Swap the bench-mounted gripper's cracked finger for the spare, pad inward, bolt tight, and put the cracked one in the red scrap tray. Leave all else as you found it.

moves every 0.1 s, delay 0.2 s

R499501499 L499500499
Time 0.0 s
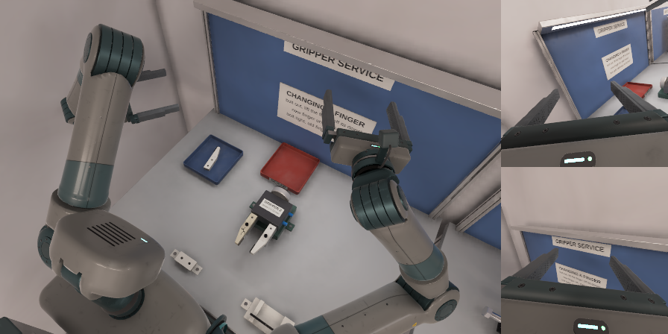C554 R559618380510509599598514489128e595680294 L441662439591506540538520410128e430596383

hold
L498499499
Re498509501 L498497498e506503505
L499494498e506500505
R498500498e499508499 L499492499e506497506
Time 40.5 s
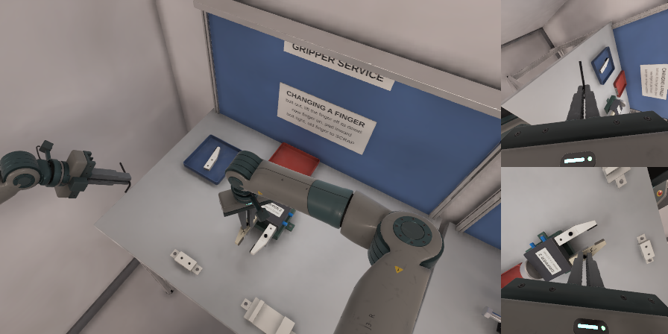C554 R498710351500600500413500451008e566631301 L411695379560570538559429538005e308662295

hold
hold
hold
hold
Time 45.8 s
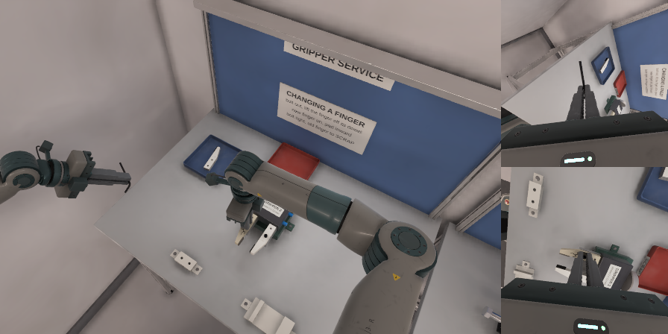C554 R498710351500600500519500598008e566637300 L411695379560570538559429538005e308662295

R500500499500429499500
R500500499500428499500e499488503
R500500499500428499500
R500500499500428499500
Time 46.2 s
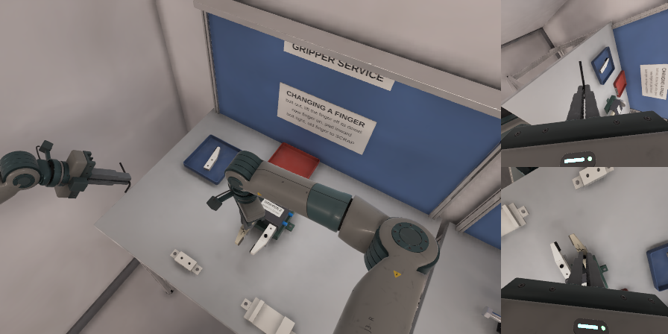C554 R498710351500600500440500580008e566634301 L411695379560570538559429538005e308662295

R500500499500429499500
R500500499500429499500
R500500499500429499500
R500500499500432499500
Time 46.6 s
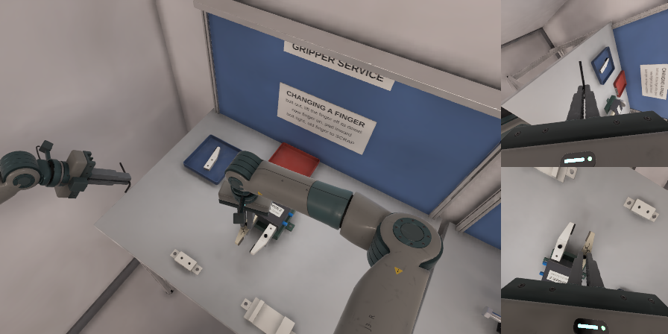C554 R498710351500600500400500509008e566631301 L411695379560570538559429538005e308662295

R499500499500452499500
R499500499500474499500
hold
hold
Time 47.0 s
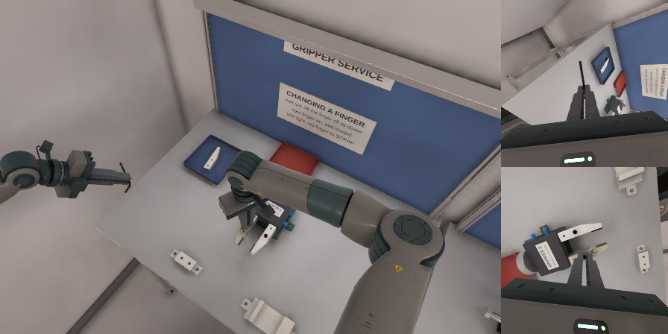C554 R498710351500600500418500443008e566630302 L411695379560570538559429538005e308662295

hold
R499500499500500500500
hold
R499500499500512500514
R499500499500535500508
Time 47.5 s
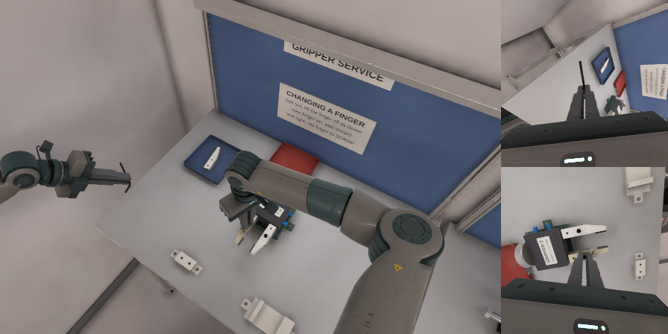C554 R498710351500600500420500440008e566630302 L411695379560570538559429538005e308662295

R499500499500555500500
R499501499500566500500
R499501499500570500500
R499500500500571500500e499504500
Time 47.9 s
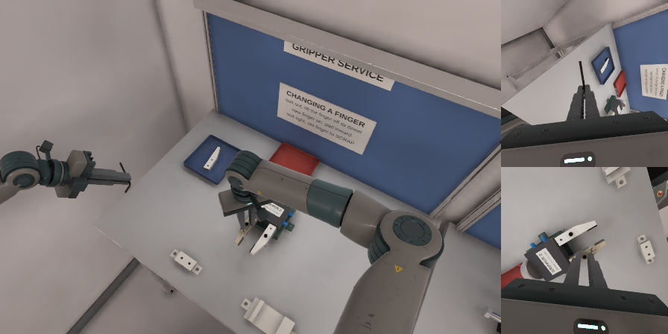C554 R498710351500600500401500486016e566631301 L411695379560570538559429538005e308662295

R499500499500571500500
R499500499500571500500
R499501499500572500500
R498501499500572500500
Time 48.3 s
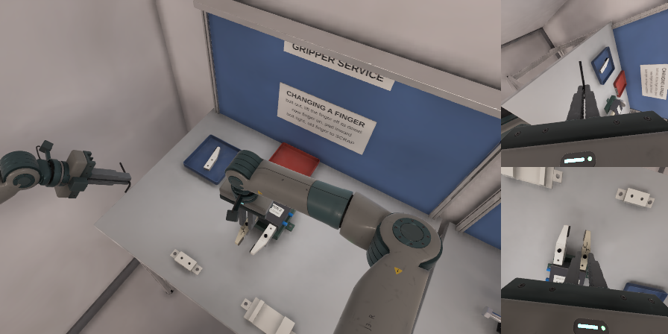C554 R498710351500600500423500564016e566633301 L411695379560570538559429538005e308662295

R498501499500572499500
R498500499501571499500
R499500499501571499500
R499500499501571500500
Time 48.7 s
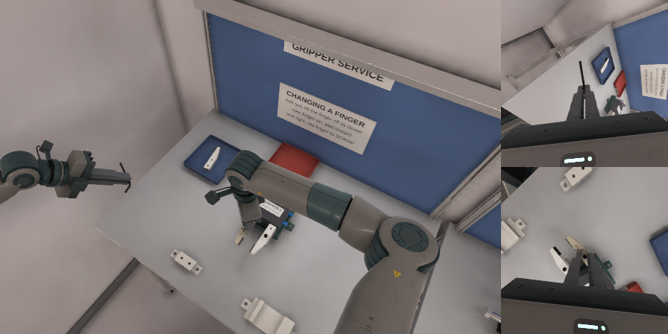C554 R498710351500600500496500600016e566636301 L411695379560570538559429538005e308662295

R499500499500571500500
R499500499500571500500
R499501499500571500500
R499501499501572500500
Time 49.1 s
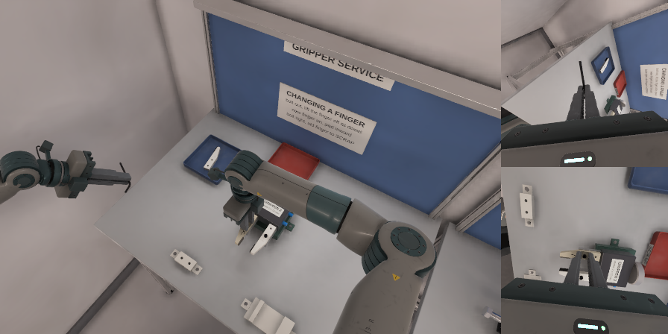C554 R498710351500600500571500570016e566640300 L411695379560570538559429538005e308662295

R499500499501572500500e497508500
R499501499500572500500
R499500499500571500500
R499500499500571499500
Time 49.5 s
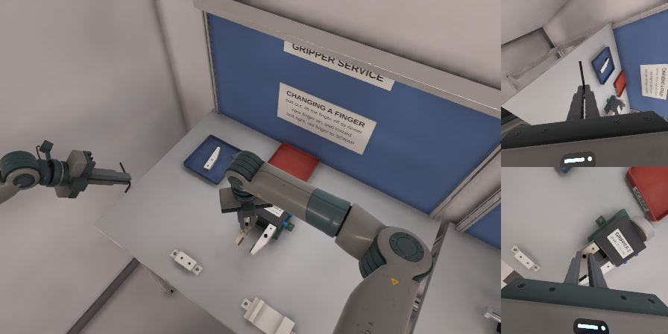C554 R498710351500600500600500494016e566643299 L411695379560570538559429538005e308662295

R498501499500571499500
R498500499500571499500
R499501499500571500500
R499500499500571500500
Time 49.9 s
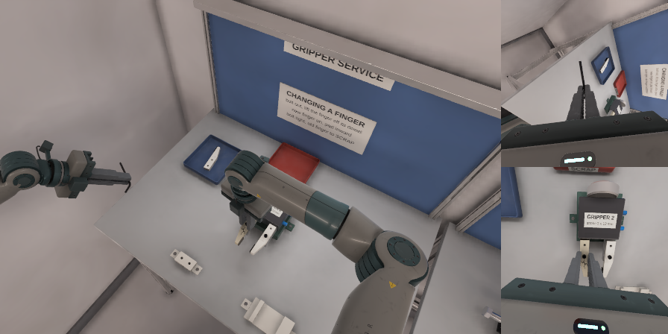C554 R498710351500600500563500422016e565647298 L411695379560570538559429538005e308662295

R499500499500559500500
R499501499500537499500
R499501499500504499483
R499500499500471500500
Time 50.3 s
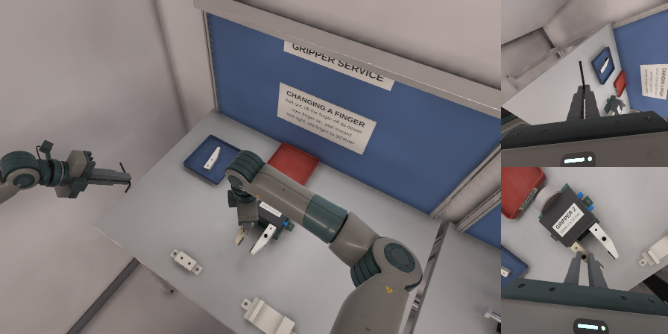C554 R498710351500600500498500400016e564651297 L411695379560570538559429538005e308662295

R499500499500446500500e502485504
R499500499500434500500
R499500498500429500500
R499500498500428500500
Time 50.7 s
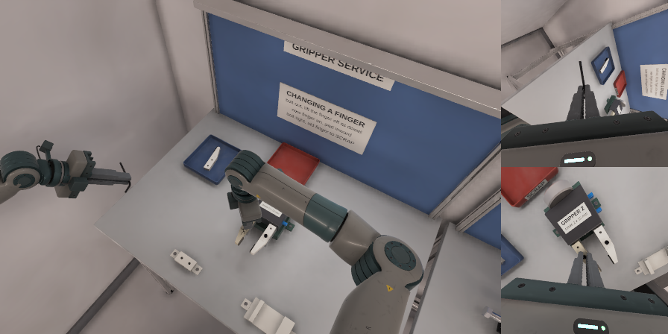C554 R498710351500600500543500410008e564648298 L411695379560570538559429538005e308662295

R499500498500428500500
R499500498500429500500
R499500498500429500500
R499500498500429500500
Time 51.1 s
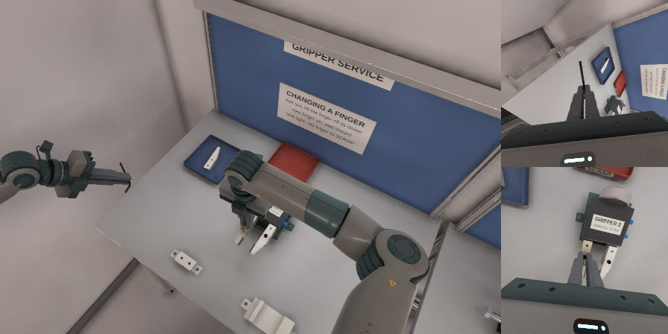C554 R498710351500600500596500472008e565644299 L411695379560570538559429538005e308662295

R499500498500428500500
R499500498500428500500
R500500498499428499500
R500500498499429499500
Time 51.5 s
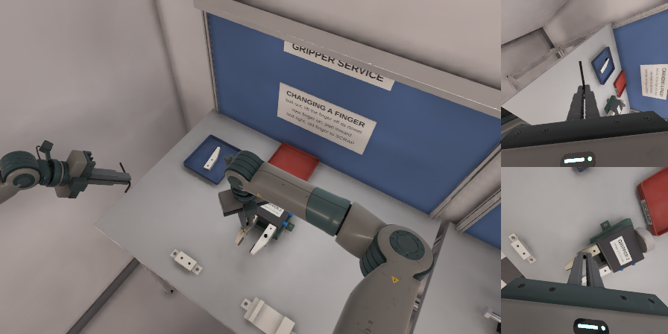C554 R498710351500600500585500552008e566640299 L411695379560570538559429538005e308662295

R500500498500429499500
R500500498500429500500
R500500498500428500500
R500500498500428499500
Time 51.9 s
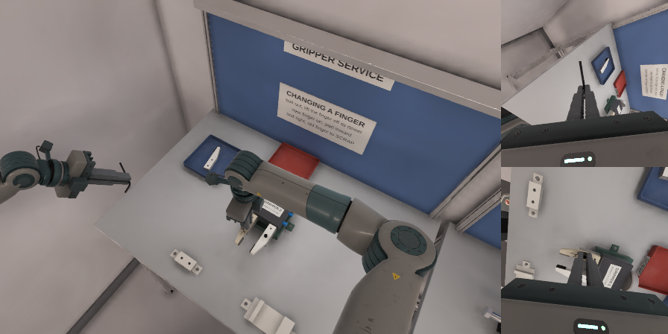C554 R498710351500600500519500598008e566637300 L411695379560570538559429538005e308662295

R500500499500428499500
R500500499500429499500
R500499499500429499500
R500499499500429499500
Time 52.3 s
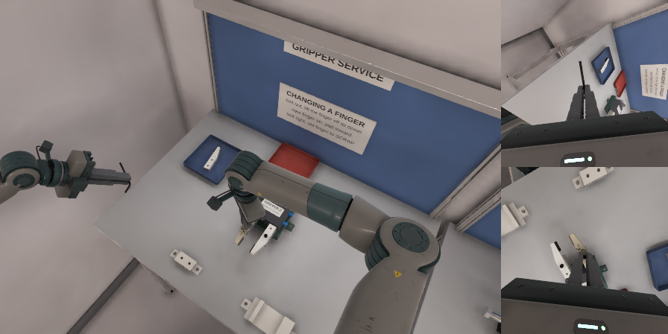C554 R498710351499600500440500580008e566635300 L411695379560570538559429538005e308662295

R500499499500428499500
R500499499500428499500e497489504
R500499499500428499500
R500499499500429499500
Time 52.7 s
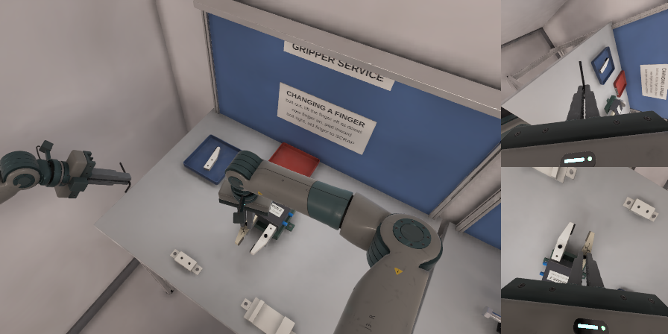C554 R498710351500600500400500509008e566632301 L411695379560570538559429538005e308662295

R499499499500441499500
R499499499500463499500
hold
hold
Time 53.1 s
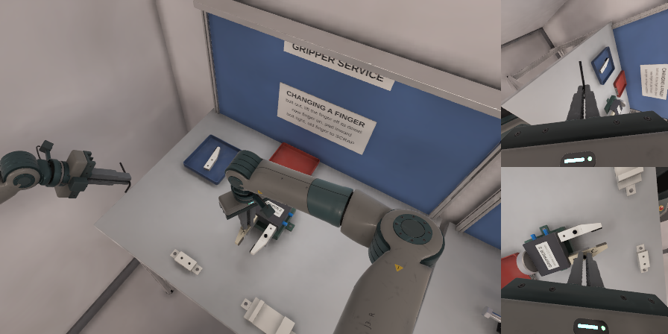C554 R498710351500600500418500443008e566630302 L411695379560570538559429538005e308662295

hold
hold
hold
hold
hold
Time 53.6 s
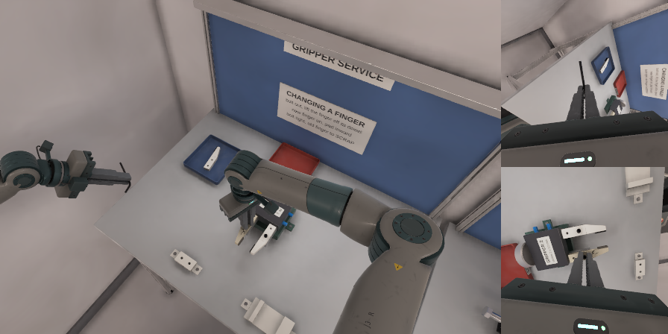C554 R498710351500600500420500440008e566629302 L411695379560570538559429538005e308662295

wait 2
R499499499500523500514
R499499499500546500509
R499499499500564500500
R499501499500569500500
R499501499501571500500
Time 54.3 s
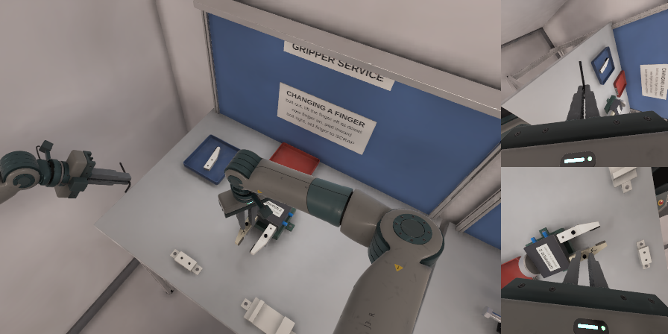C554 R498709351500600500403500476017e566630301 L411695379560570539559429538005e308661295

R499500499501571500500e499505500
R499500499500572500500
R499500499500572500500
R499501499500572500500
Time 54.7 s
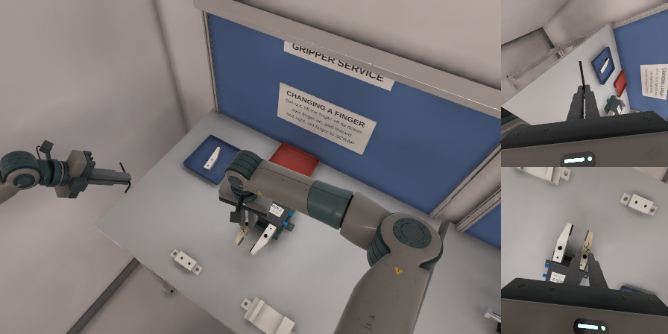C554 R498709351500600500417500556017e566633301 L411695379560570538559429538005e308662295

R498501499500571500500
R498500499500571500500
R499500499500571500500
R499501499500571500500
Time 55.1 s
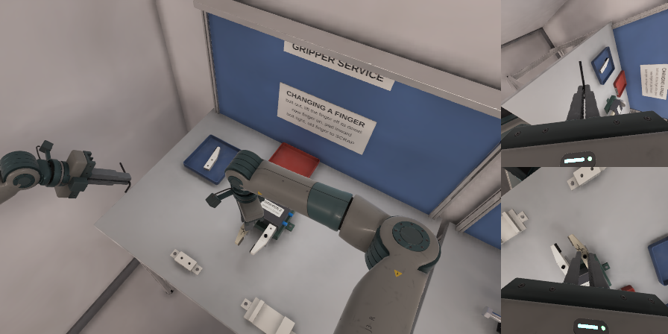C554 R498710351500600500486500599017e566635301 L411695379560570538559429538005e308662295

R499501499500571500500
R499500499500572499500e497506501
R499500499500572499500
R499500499501571499500
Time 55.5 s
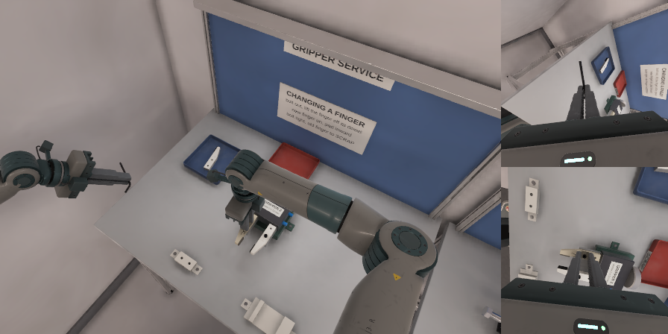C554 R498710351500600500563500577017e566639300 L411695379560570538559429538005e308662295

R499500499501571500500
R499500499501571500500
R499500499500572500500
R498501499500571500500
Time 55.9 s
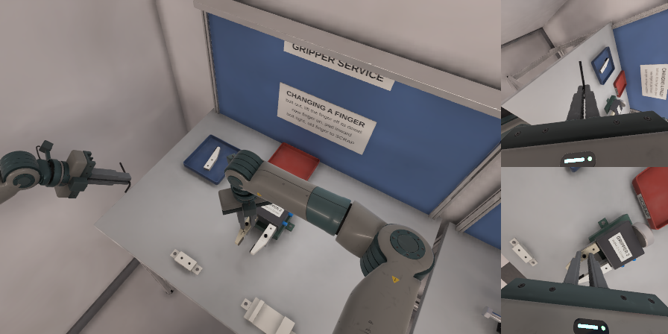C554 R498709351500600500600500505017e566642299 L411695379560570538559429538005e308662295

R499501499500571500500
R498501499500571500500
R499501499500572499500
R499500499500572499500e495509500
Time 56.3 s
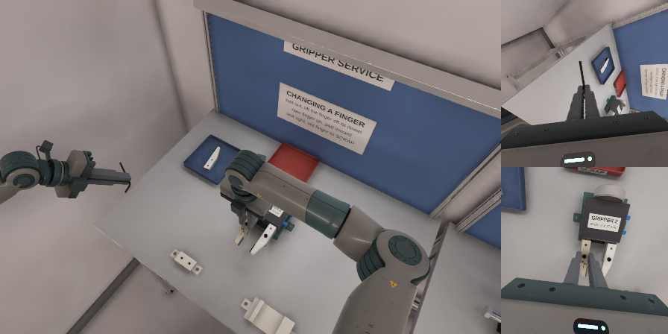C554 R498710351500600500571500429017e565646298 L411695379560570538559429538005e308662295

R499500499500568499500
R499500499500548500500
R499501499500522500483
R499501499500486500500
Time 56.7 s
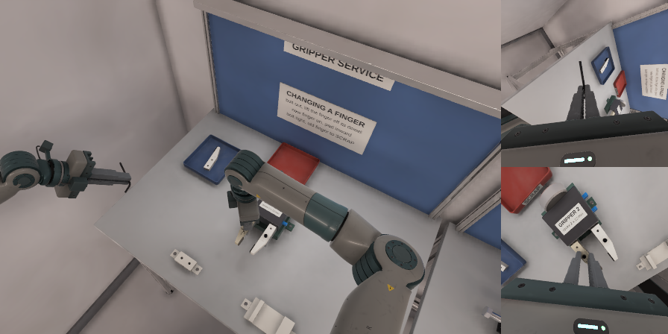C554 R498709351500600500502500400017e564649298 L411695379560570538559429538005e308662295

R499500499500457500500
R499500498500438500500
R499500498500431500500
R499500498500429500500
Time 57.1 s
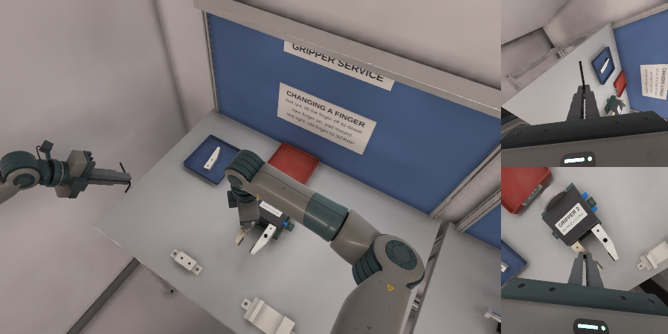C554 R498710351500600500534500406007e565648298 L411695379560570538559429538005e308662295

R499500498500428500500
R499500498500428500500
R499500498500428499500
R499500498500429499500
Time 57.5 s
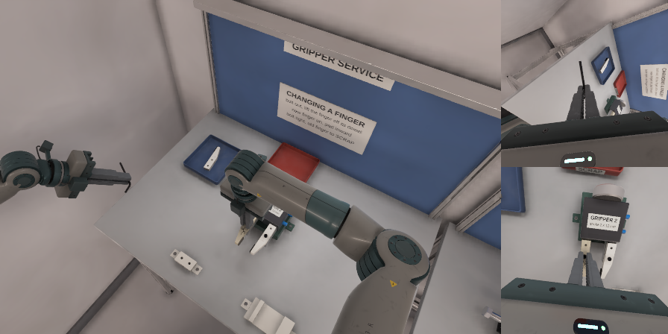C554 R498710351500600500592500462007e565644299 L411695379560570538559429538005e308662295

R499500498500429499500
R499500498499428500500
R499500498499428500500
R499500498499428500500
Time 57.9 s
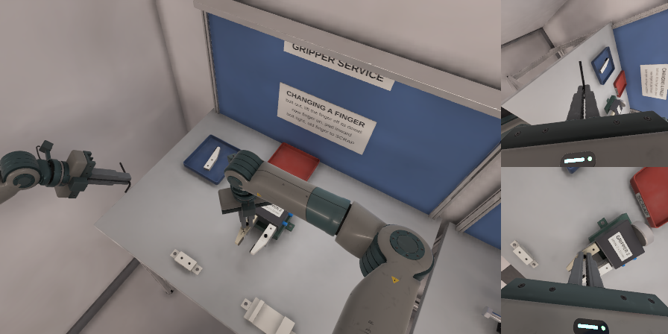C554 R498710351500600500591500542007e566640300 L411695379560570538559429538005e308662295

R499500498500428500500
R500500498500428500500e499487504
R500500498500429499500
R500500498500429499500
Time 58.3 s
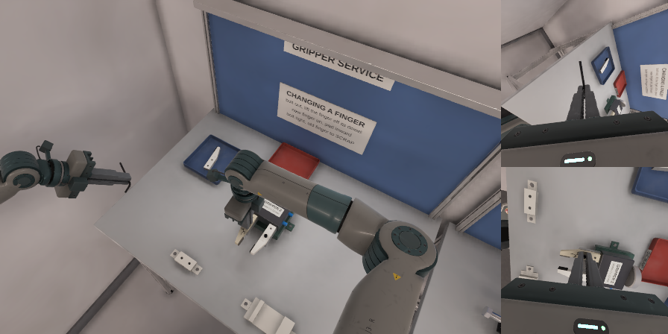C554 R498710351500600500529500596007e566637300 L411695379560570538559429538005e308662295

R500500498500429499500
R500500498500428499500
R500500499499428499500
R499500499499428499500
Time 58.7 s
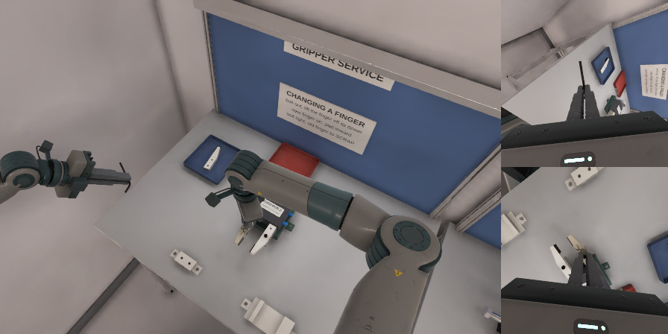C554 R498709351500600500449499586007e567634301 L411695379560570538559429538005e308662295

R499500499500428499500
R499500499500429500500
R500500499500429500500
R500500499500429499500
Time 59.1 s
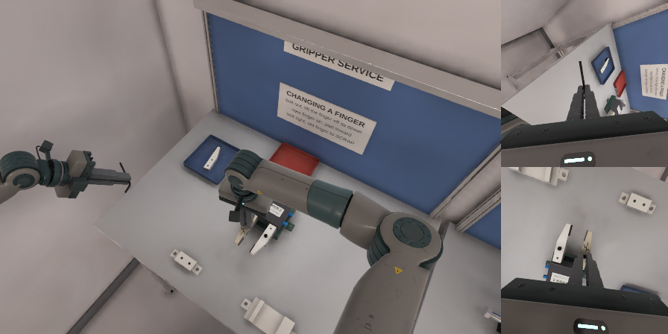C554 R498709351500600500402500519007e566632301 L411695379560570538559429538005e308662295

R500500499500432499500
R499500499500452499500
R499500499500474500500
hold
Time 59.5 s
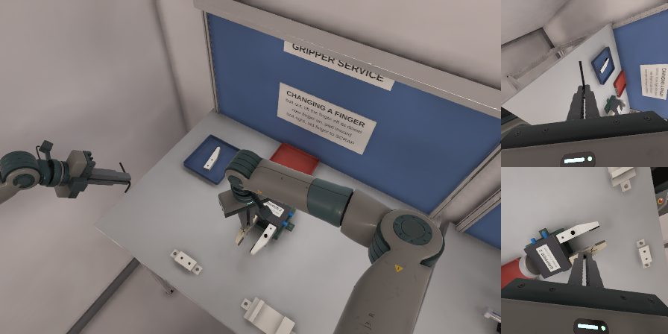C554 R498709351500600500416500446007e566630302 L411695379560570538559429538005e308662295

hold
hold
hold
hold
hold
